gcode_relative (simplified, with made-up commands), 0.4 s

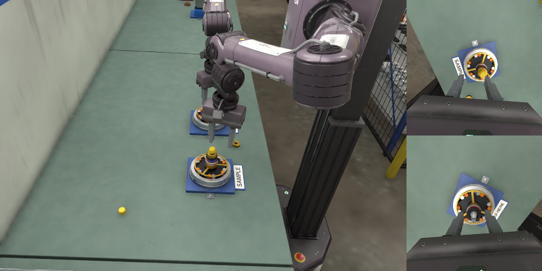R 356 -27 104, 1 0 -100, -85 -52 -1, 47. L 325 264 157, 0 0 -100, 95 -31 0, 46. Base. Camera 377 1003 762, 0 -78 -62, -100 -4 5

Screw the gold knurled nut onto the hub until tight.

T1 G91 G1 X2.2 Y-71.2 Z25.2 A-0.1 B0.0 C5.1 S46.9
T2 G91 G1 X-23.1 Y-60.6 Z-36.0 A0.0 B0.1 C7.0 S45.9
